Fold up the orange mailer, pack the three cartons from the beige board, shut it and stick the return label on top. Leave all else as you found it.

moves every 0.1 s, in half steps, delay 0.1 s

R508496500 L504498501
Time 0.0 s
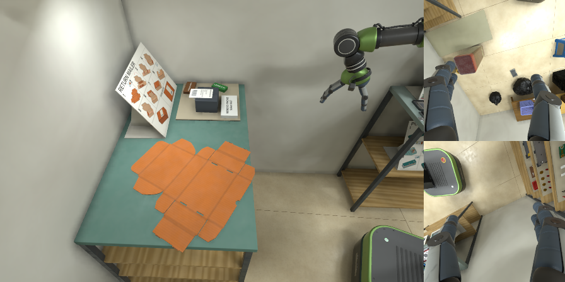C547 R626647433500600500410500544126t500425646i512574647m488574647e688560416 L606653214500600500590500456126t500575645i512426647m488426647e667592262

B501500501
B505500503
B511499505
L499498502 B517499508
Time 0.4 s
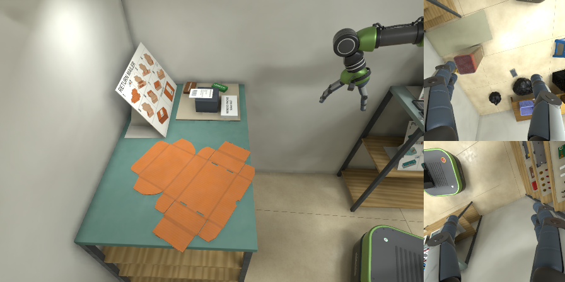C547 R625646433500600500410500543126t500425646i512574647m488574647e685559416 L606652213500600500590500457126t500575645i512426647m488426647e666592262

B522499511
B527499513
B531499515
B535499518
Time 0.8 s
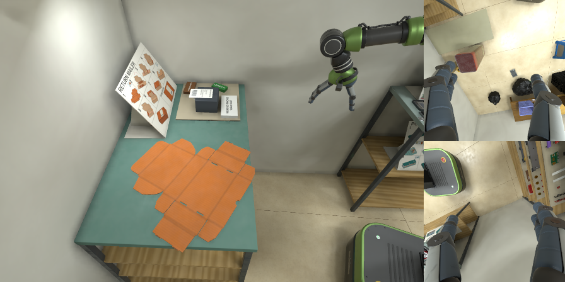C547 R611647434500600500408500540126t500425646i512574647m488574647e672559419 L600653213500600500592500460126t500575645i512426647m488426647e659592263

B539499520
B543499521
B546499523
B549499525
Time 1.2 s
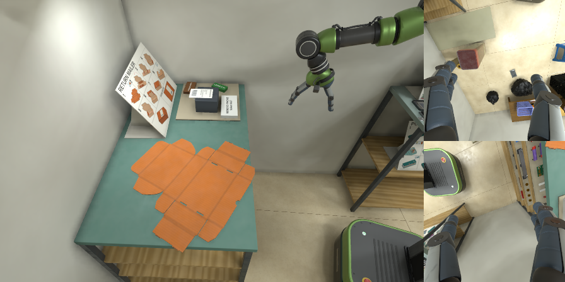C547 R588646432500600500406500534126t500425646i512574647m488574647e651559421 L592652211500600500594500466126t500575645i512426647m488426647e647592265

B551499526
B553499526
B554499526
B554498527
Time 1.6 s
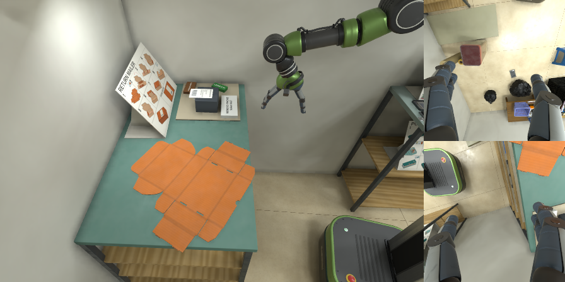C547 R560647428500600500404500526126t500425646i512574647m488574647e624559422 L582653208500600500596500474126t500575645i512426647m488426647e632592266

B554498527
B553499527
B552499526
B550499525
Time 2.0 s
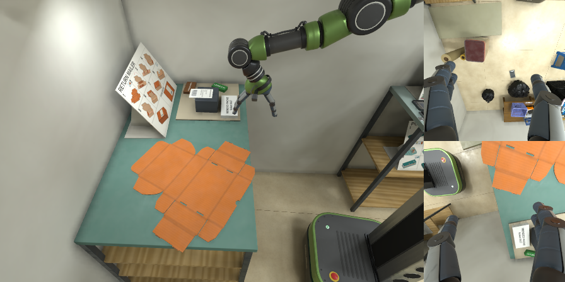C547 R533647422500600500402500518126t500425646i512574647m488574647e597559421 L572652204500600500598500481126t500575645i512426647m488426647e618592266

B548499524
B545499523
B542498521
B539499519
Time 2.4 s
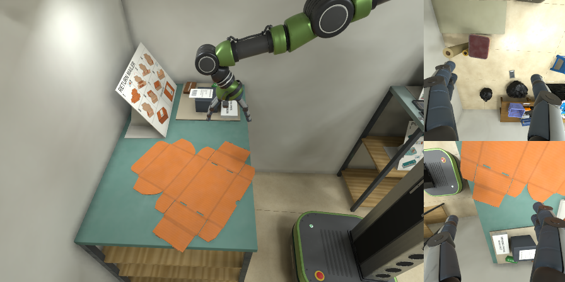C547 R509647414500600500401500512126t500425646i512574647m488574647e573559418 L563653200500600500599500488126t500575645i512426647m488426647e605592265

B535499517
B530499515
B525499513
R512494501 B520499510
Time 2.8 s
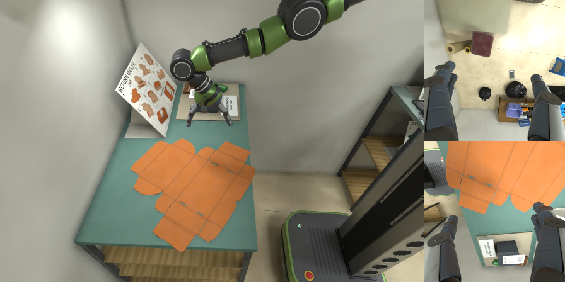C547 R494647409500600500400500507126t500425646i512574647m488574647e558559415 L557653197500600500600500493126t500575645i512426647m488426647e596592264

B514499507
B509500505
hold
hold
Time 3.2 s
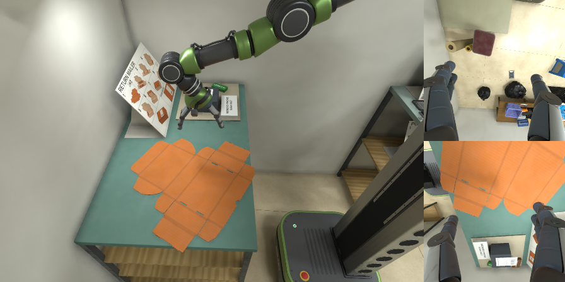C547 R489647406500600500400500505126t500425646i512574647m488574647e552559414 L556653196500600500600500494126t500575645i512426647m488426647e594592264

hold
hold
hold
hold
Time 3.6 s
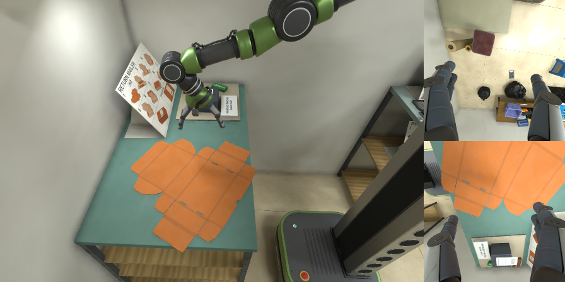C547 R490646406500600500400500506126t500425646i512574647m488574647e553559414 L556652196500600500600500494126t500575645i512426647m488426647e594592264

hold
hold
hold
hold
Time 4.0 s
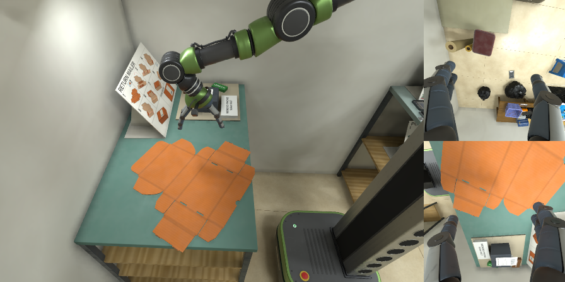C547 R489647406500600500400500506126t500425646i512574647m488574647e552559414 L556653196500600500600500494126t500575645i512426647m488426647e594592264

hold
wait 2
Rt500498499i500502499m500502499
Rt500492496i500508496m500508496
Rt500482490i500518490m500518490
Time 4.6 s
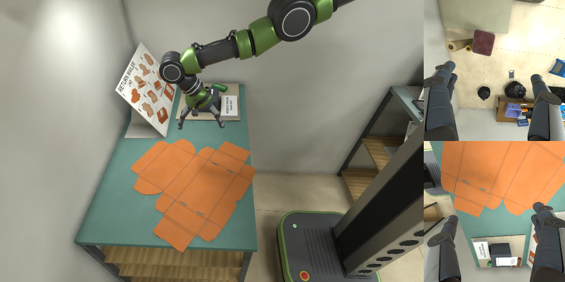C547 R489647406500600500400500506126t500424645i512574646m488574646e552559414 L556653196500600500600500494126t500575645i512426647m488426647e594592264

Rt500476484i500524485m500524485
Rt500479485i500522485m500522485
Rt500487489
hold
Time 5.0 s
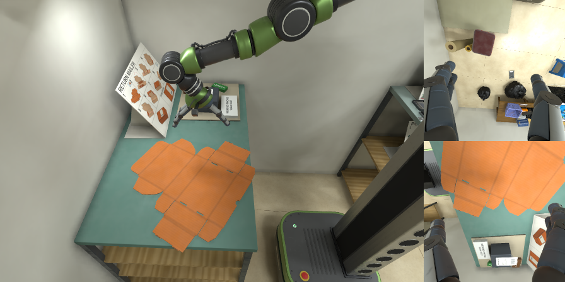C547 R489647406500600500400500506126t500401630i512598632m488598632e552559414 L556653196500600500600500494126t500575645i512426647m488426647e594592264

hold
hold
R488498511501522511500t500508505i500492505m500492505 L459496522492498514500t500492500i500508500m500508500
R469496520500544523500t500513509i500487508m500487508 L413494542485494531500t500488500i500512500m500512500
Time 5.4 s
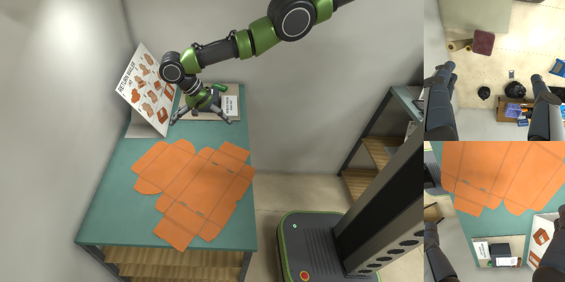C547 R489647406500600500400500506126t500398628i512602629m488602629e553560414 L556653196500600500600500494126t500575645i512426647m488426647e594593264

R459494528500560531500t500513509i500487508m500487508 L378488565480490542500t500488500i500512500m500512500
R460490530498566531500t500512509i500488508m500488508 L367484581481486546500t500489500i500511500m500511500
R476484526495560526500t500512509i500489508m500489508 L367480589486484548500t500489500i500511500m500511500
R495478519494552521500t500512508i500488508m500488508 L370478594491482547500t500489500i500511500m500511500
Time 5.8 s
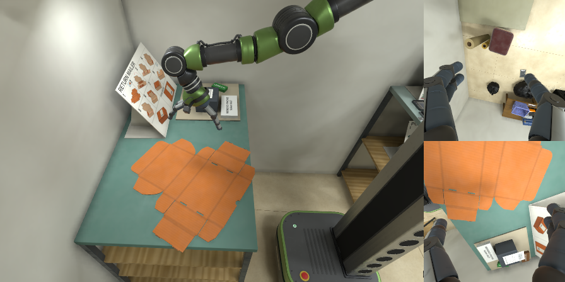C547 R482646410486599503408486536126t500413638i512587638m488587638e560574419 L537651205479597489598521499103t500561646i512441647m488441647e593597273

R509470513493548519500t500507504i500488507m500488507 L375476598498480545500t500489500i500511500m500511500
R518464511491550518500t500507503i500493504m500493504 L381474604503478540500t500489500i500511500m500511500
R524456509487552517500t500505502i500498501m500498501 L387474612508476538500t500489500i500511500m500511500
R533452507485554515500t500510504i500496501m500496501 L395472620511476534500t500489500i500511500m500511500
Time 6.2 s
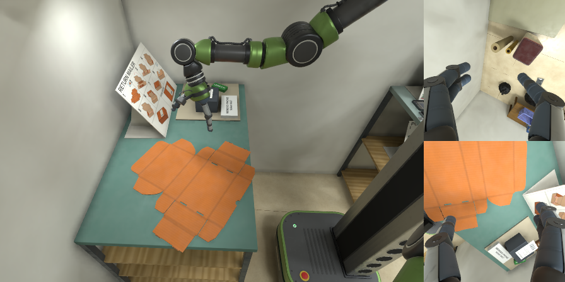C547 R482641412476597504424479561126t500423644i512576646m488576646e571586421 L516648221458589484590544509076t500547646i512454647m488454647e592600281

R542446506484552512500t500503502i500496502m500496502 L423468632514476531500t500489500i500511500m500511500
R551440504482552512500t500499500i500498501m500498501 L452464642517476528500t500496499i500503499m500503499
R561434498478552511500 L453462645520476524500t500487497i500510498m500510498
R566428496474552509500i500501500m500501500 L443464642523476523500t500498500i500502500m500502500
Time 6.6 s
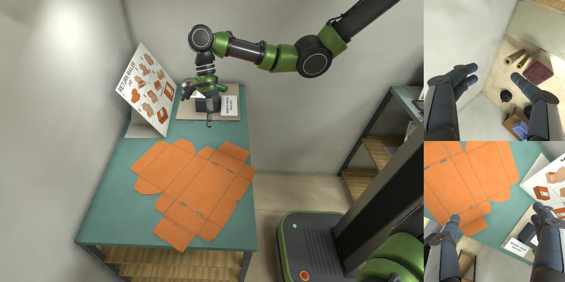C547 R488633413470595504447480582126t500427646i512573647m488573647e582596423 L503643242446583483579556525056t500537645i512464647m488464647e594603290

R556430499469556508500 L450464642523478521500t500488498i500509499m500509499
R540436507463560506500 L465462646524478517500t500503501i500500501m500500501
R525442513458562503500 L471462648525478515500
R518446516452560501500 L464462648527478514500i500497501m500497501
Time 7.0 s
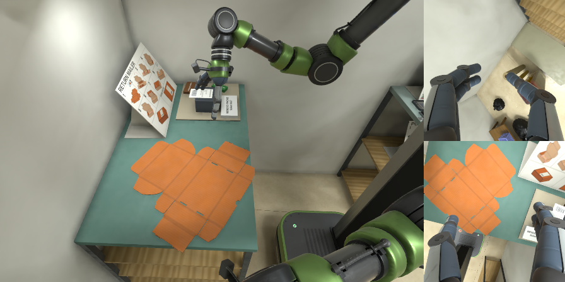C547 R496622413466594498476494597126t500425646i512574647m488574647e592602425 L495637264439578486568560542044t500530645i512469646m488469646e595605297

R516448517446558499500 L463460647528478512500
R516452517446552499500 L463460647531478509500
R511464513459536499500 L452462642533478507500
L432464637536476506500
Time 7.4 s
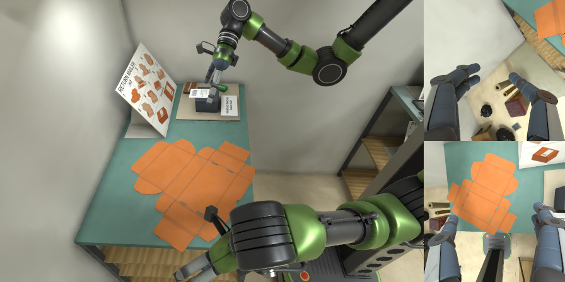C547 R499614415463591482507522597126t500425646i512574647m488574647e598605428 L489631288436576489558557559050t500534645i512467647m488467647e594606302

L419466633538476505500
L409466630543474504500
L409466630545472502500
L409466630549470503500
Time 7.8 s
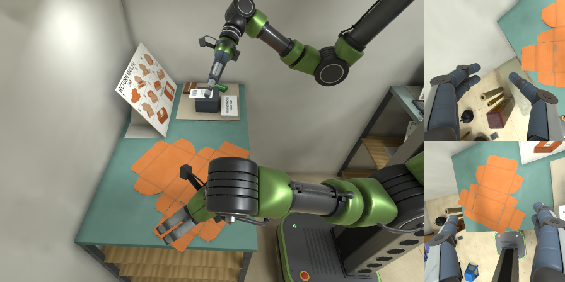C547 R499612415462590478512528595126t500425646i512574647m488574647e598605429 L476625310436576496547543577050t500534645i512467647m488467647e584601307

L409466630553466505500
L410466628557464506500
L413468623560462502500
L417468618563464499500
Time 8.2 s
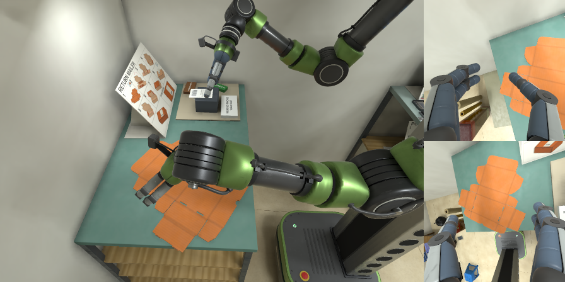C547 R499612415462590478512528595126t500425646i512574647m488574647e598605429 L461620331434575506531519593050t500534645i512467647m488467647e575595311

L420470608566466494500
L427474596565470491500
L450480565548478493500
L474488532
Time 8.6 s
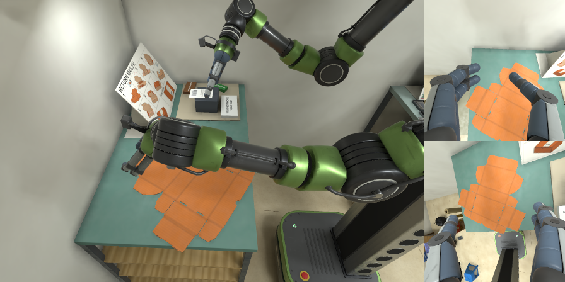C547 R499612416462590478512528595126t500425646i512574647m488574647e598605429 L448616349435573520513484598050t500534645i512467647m488467647e567589315

R504498499
hold
hold
hold
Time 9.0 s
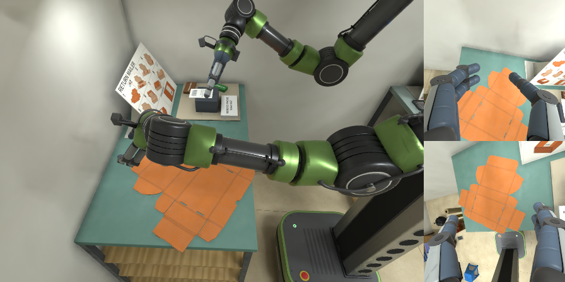C547 R499612415462590478512528595126t500425646i512574647m488574647e599605429 L446615352435573523509477597050t500534645i512467647m488467647e567588315

hold
hold
hold
hold
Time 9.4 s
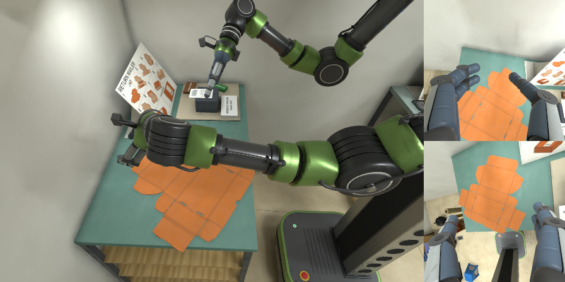C547 R499613416462590478512528595126t500425646i512574647m488574647e599605429 L446615352435572523509477597050t500534645i512467647m488467647e567588315

L504496499
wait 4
R502504499 L502504499
R502512499e496512501 L502512499e496510501
R502526499e496526501 L502526499e496524501
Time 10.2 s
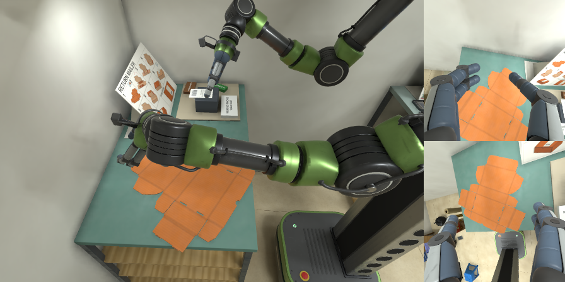C547 R499613415462590478512528595126t500425646i512574647m488574647e599605429 L446615352435572523509477597050t500534645i512467647m488467647e567588315

R502538499e496540501 L504538499e496540501
R502550501e496548501 L502550501e496546501
R502560501e500554500 L502560501e496550501
R502566501e502556501 L502566501e496552501
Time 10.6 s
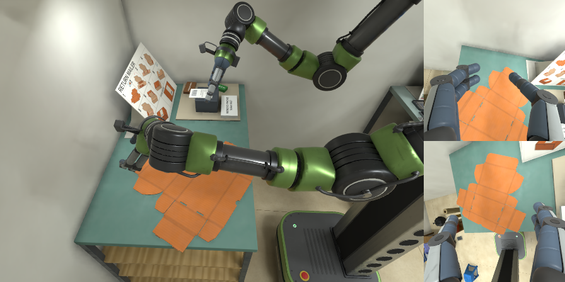C547 R499619415462590478512528595126t500425646i512574647m488574647e599613429 L446622352435572523509477597050t500534645i512467647m488467647e567596315

R502562499e500556500 L504562499e498552501
R502556499e498554499 L504556499e496552499
R502554499e498554501 L504554499e496552501
R502552499e496554501 L502550499e496552501
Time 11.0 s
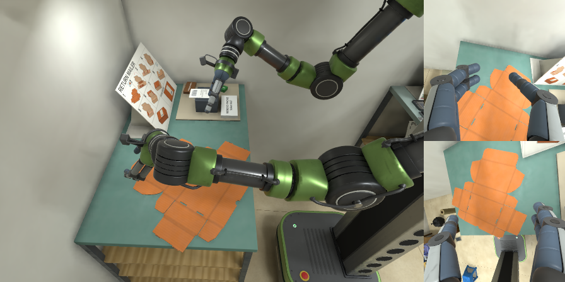C547 R499630415462590478512528595126t500425646i512574647m488574647e599622429 L446632352435572523509477597050t500534645i512467647m488467647e567605315

R502554501e496554501 L502554501e496552501
R502554501e496554501 L502554501e496552501
R502554501e496554501 L502554501e496552501
R502554499e498556501 L502554499e496552501
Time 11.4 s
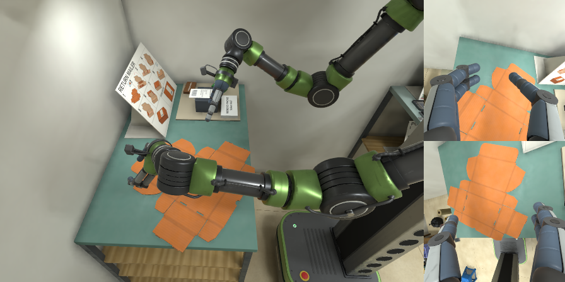C547 R499639415462590478512528595126t500425646i512574647m488574647e599631429 L446641352435572523509477597050t500534645i512467647m488467647e567614315

R504556499e498556499 L502556499e496554501
R504554499e496556501 L502552499e496554501
R502556501e498556501 L502556499e496554501
R502556501e496556501 L502554499e496554501
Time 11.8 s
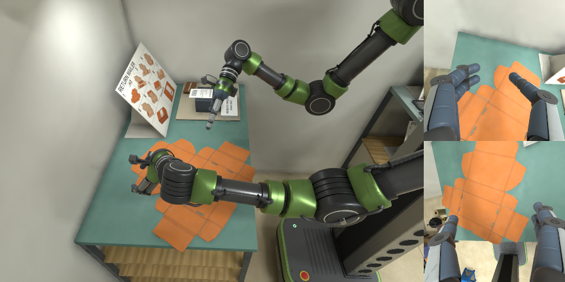C547 R499648415462590478512528595126t500425646i512574647m488574647e599640429 L446650352435572523509477597050t500534645i512467647m488467647e567623315

R502554501e496556501 L502556501e496554501
R502554499e496556501 L504554501e496554501
R502556499e498556501 L504556501e498554501
R502556499e498554499 L504554499e498554499
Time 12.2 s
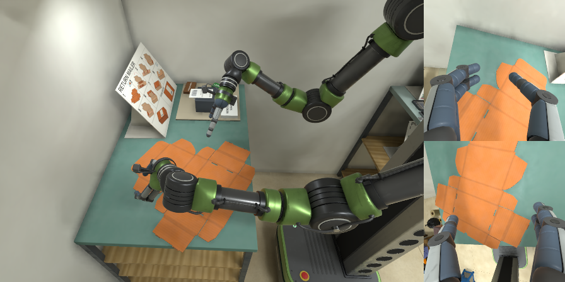C547 R499657415462590478512528595126t500425646i512574647m488574647e599649429 L446660352435572523509477597050t500534645i512467647m488467647e567632315

R502554499e498554501 L502554499e496552499
R502550501e496554501 L502550499e496552501
R502544501e491552502 L502544499e494552500
R502532501e491544502 L502532499e496544501
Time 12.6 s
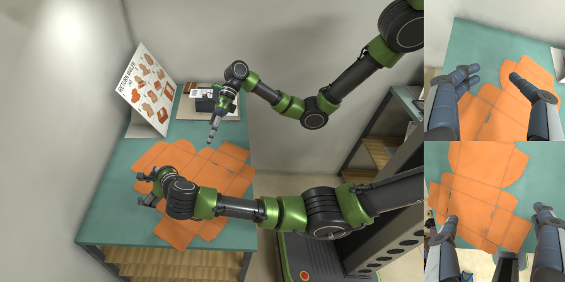C547 R499666415462590478512528595126t500425646i512574647m488574647e599658429 L446668352435572523509477597050t500534645i512467647m488467647e567641315

R502520499 L502520501
hold
hold
hold
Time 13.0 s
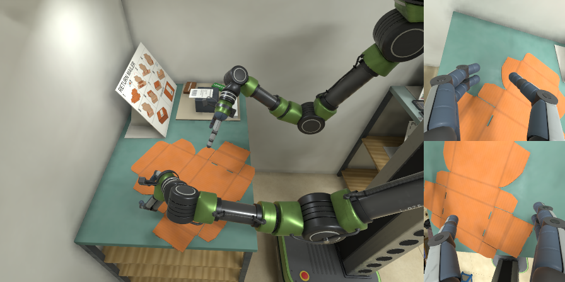C547 R499669415462590478512528595126t500425646i512574647m488574647e599662429 L446672352435572523509477597050t500534645i512467647m488467647e567645315

hold
hold
R504534493 L507534491
R508568486 L511566484
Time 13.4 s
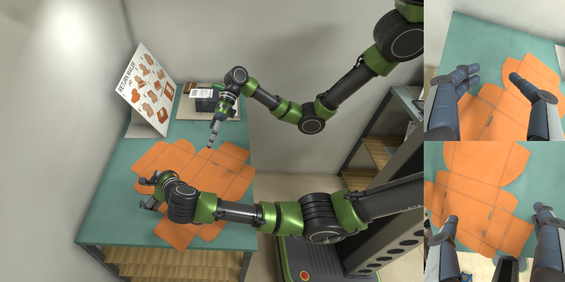C547 R499670415462590478512528595126t500425646i512574647m488574647e599662429 L446673352435572523509477597050t500534645i512467647m488467647e567645315

R509592482 L514590479
R511592482500502500500 L514590479502500501500
R508576488 L511576484
R508560492 L511560491501500498500
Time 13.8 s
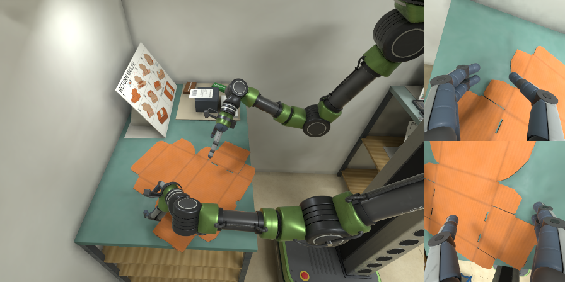C547 R500684413463590478513528595126t500425646i512574647m488574647e605665427 L448687349435572524509476597050t500534645i512467647m488467647e569647314

R513534491 L520536489502500494500
R525518486 L536516483501500490500
R535506481 L557504475501500488500
R541502478 L575502469502500484500
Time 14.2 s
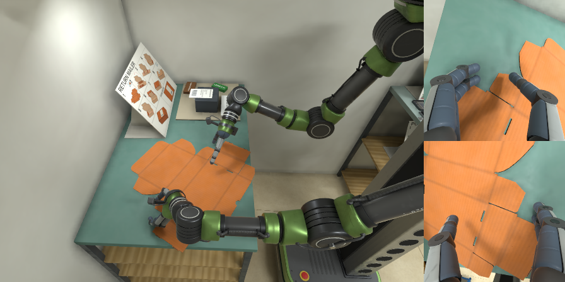C547 R503689411462590479513528595126t500425646i512574647m488575646e609666425 L452691347438575524508476597049t500534645i512467647m488468647e572649313

R542502483m500499500 L586502468502500484500
R539500488 L590502467501500482500m500498500
R529500494 L590502467501500482500m500497500
Rm500498501 L590502467501500482500
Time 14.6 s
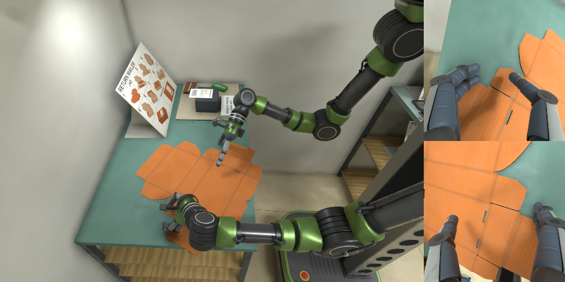C547 R509689409462590479513528595126t500425646i512574647m488575646e614668424 L465691341445580525506474596049t500534645i512467647m488469646e582656310

Rm500498501 L590502467503500482500
L592502468503500482500m500496501
Rm500497501 L592502468503500482500
L592502468501500482500
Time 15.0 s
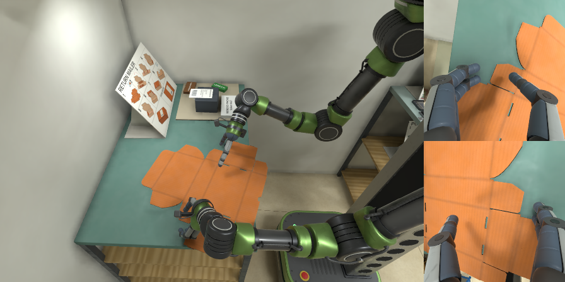C547 R509689408462590479513528595126t500425646i512574647m488575646e615668424 L479691336452584526504473596049t500534645i512467647m488468646e591662309

L592502468501500482500m500496501
L592502468501500482500m500495501
L590502469503498482500
L585502472502498484500
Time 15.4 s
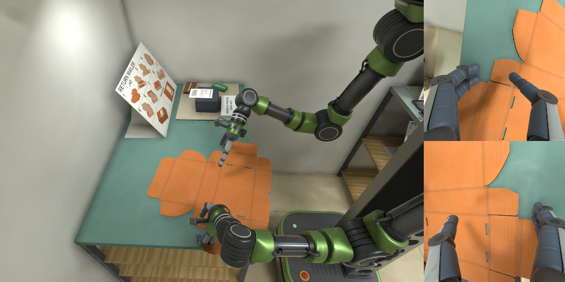C547 R510689409462590479513528595126t500425646i512574647m488574646e615668424 L494691331460588526501472596050t500534645i512467647m488468646e600665307

L577502478501500488500m500495501
L565502483501500490500
Rm500497501 L546502492
L526502495m500495501
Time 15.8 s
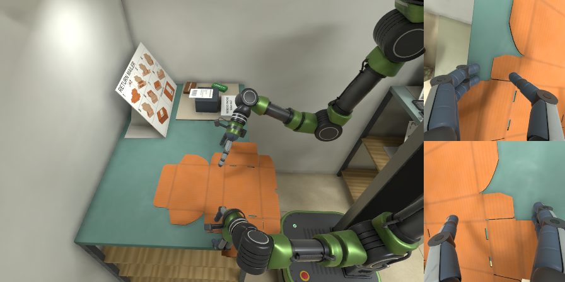C547 R510689408462590479513528595126t500425646i512574647m488574646e615668424 L504691328465590526499472596050t500534645i512467647m488468646e607667307

Lm500494501
hold
hold
R496486499500496508500 L478488496502498499500
R496472499503490518500 L450476492506496500500
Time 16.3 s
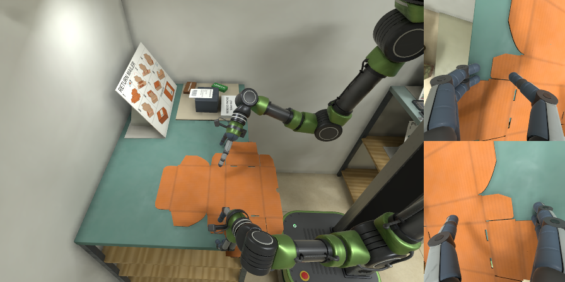C547 R510689409463590479513528595126t500425646i512574647m488574646e615668424 L505691328465590526499472596050t500534645i512467647m488467647e607667307

R508464500507478533500m500500501 L407468482515490500500
R527468501512470545500m500502500 L376468475521486500500m500502500
R543478504516462554500 L357472476527482499500m500504499
R555486505517460559500m500501499 L347474484531480500500
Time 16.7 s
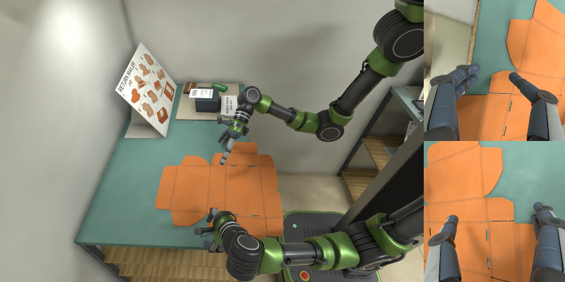C547 R511684408450583478497524597126t500425646i512574647m488574647e621669424 L490687326465588532494464593052t500534645i512467647m488463647e592662304

R562494507516460563500 L344478500535476500500
R569502507516460563500 L348480517539474501500
R574512510516458563500 L356484547544470500500m500501500
R578520512518458561500 L371490574546468500500
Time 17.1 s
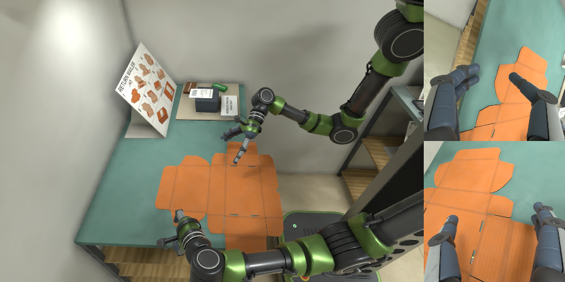C547 R520683409430565471470509595126t500425646i512574647m488574647e637671421 L465684326461581544483446583051t500534645i512467647m488466646e574650301

R583526515518458561500 L395496606546466498500
R583532515517462559500 L425502620544468500500
R565538512512470547500 L456504596531476500500
R542540508508480531500 L480504557
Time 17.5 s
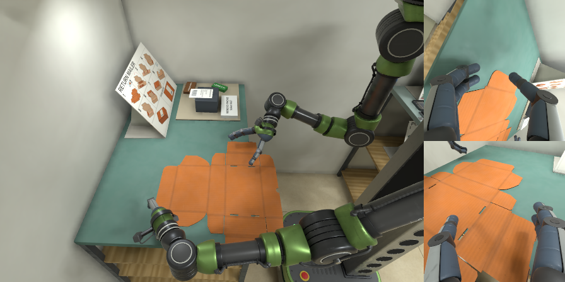C547 R532687411420543459450487585126t500425646i512574647m488574646e649670416 L448683342453569556469428563050t500534645i512467647m488467646e565643307

R518534503
R506528502
R500524500 L501500502
R498520499
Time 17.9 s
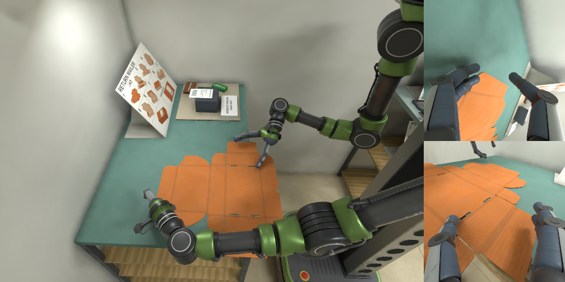C547 R536692412418536455446480582126t500425646i512574647m488574646e650670415 L446683347451566557467425558050t500534645i512467647m488467646e565643308

R498516499
hold
hold
hold
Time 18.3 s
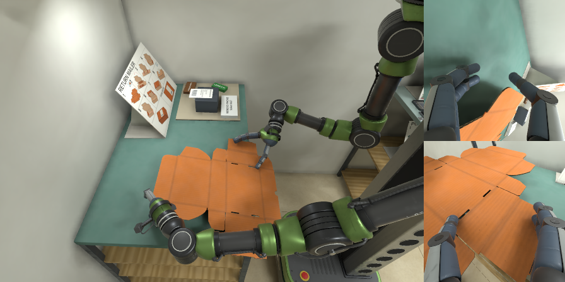C547 R535693412418535454446480582126t500425646i512574647m488575646e649670415 L447683347450566557467425558050t500534645i512467647m488467646e565643308

hold
Rm500499501
Rt500499499
L499498502
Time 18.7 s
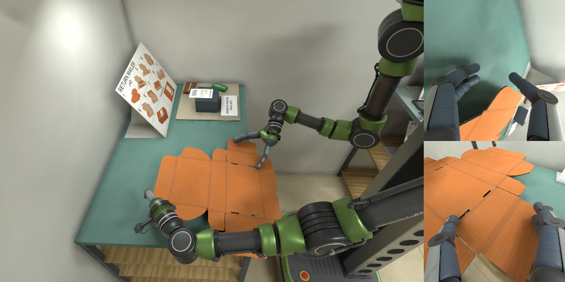C547 R535693412419535454446481582126t500425646i512574647m488575646e649670415 L447684347450566557467425558050t500534645i512467647m488467646e565643308

hold
hold
hold
Rt500499500m500499500 L500500515
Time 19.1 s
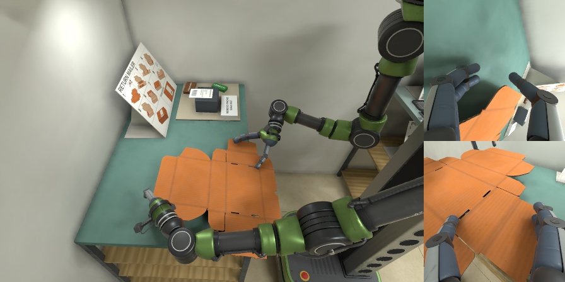C547 R535693412419535454446481582126t500425645i512574647m488574647e649670415 L446683347450566557467425558050t500534645i512467647m488467646e565643308

L500502529
L498504543
R498510499505500497500 L499504548
R498512499504500487500 L501492548501504498500
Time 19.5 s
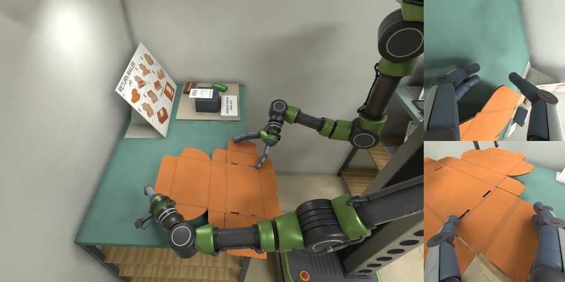C547 R535693412419536454446481582126t500425645i512574647m488574646e649670415 L446684353450566557467425558050t500534645i512467647m488467646e564642311

R496512501503500474500t500499500 L508474546501506498500
R494514500502500463500 L520438541501514496500
R494514500503500461500m500498501 L533408532501520496500
R496514499502500469500 L546386519502524494500
